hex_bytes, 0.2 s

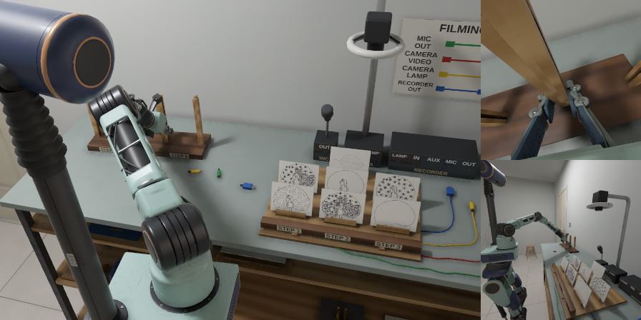R -325 960 1436, 17 73 66, 97 1 -25, 23. Base. Camera 1021, -3 61 79, 100 5 0

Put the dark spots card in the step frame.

800800800800800800FF47FC7FF801
